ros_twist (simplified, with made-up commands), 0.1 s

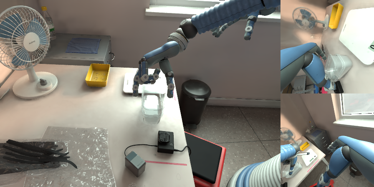R 673 -17 277, 0 73 -68, 96 -20 -21, 154, tips 26 -17 196, 37 167 199, 7 168 200, -22 168 194. L 737 453 119, -52 52 -68, -71 -71 0, 83, tips 26 -1 198, 26 -150 200, 11 -70 119, -18 -65 106. Camera 341 956 672, 51 -55 -66, -70 -71 5

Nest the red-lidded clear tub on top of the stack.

right_twist: {linear: {x: 0.000, y: 0.000, z: 0.000}, angular: {x: 0.00, y: 0.00, z: 0.00}}
right_gripper: {position: 0.154}
right_thumb: {thumb_x: 0.000, thumb_y: 0.000, thumb_z: 0.000}
right_index: {index_x: 0.000, index_y: 0.000, index_z: 0.000}
right_middle: {middle_x: 0.000, middle_y: 0.000, middle_z: 0.000}
right_ring: {ring_x: 0.000, ring_y: 0.000, ring_z: 0.000}
left_twist: {linear: {x: 0.014, y: -0.064, z: 0.191}, angular: {x: 0.00, y: 0.00, z: 0.00}}
left_gripper: {position: 0.084}
left_thumb: {thumb_x: 0.000, thumb_y: 0.000, thumb_z: 0.000}
left_index: {index_x: 0.000, index_y: 0.000, index_z: 0.000}
left_middle: {middle_x: 0.000, middle_y: 0.000, middle_z: 0.000}
left_ring: {ring_x: 0.000, ring_y: 0.000, ring_z: 0.000}
